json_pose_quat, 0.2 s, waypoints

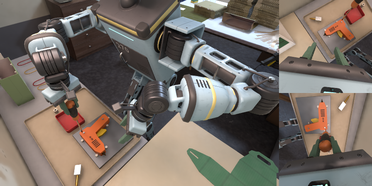R 509 103 234, 0 1 -100, 98 18 0, 33. L 427 303 202, 35 -35 -87, -71 -71 -1, 60. Base. Camera 606 555 712, -50 -49 -71, -70 71 1
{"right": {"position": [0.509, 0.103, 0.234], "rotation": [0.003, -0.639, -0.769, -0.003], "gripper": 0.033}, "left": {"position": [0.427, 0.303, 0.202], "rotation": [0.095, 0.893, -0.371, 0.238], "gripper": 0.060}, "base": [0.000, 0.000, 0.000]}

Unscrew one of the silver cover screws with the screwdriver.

{"right": {"position": [0.507, 0.103, 0.234], "rotation": [0.003, -0.651, -0.759, -0.003], "gripper": 0.001}, "left": {"position": [0.427, 0.304, 0.203]}}
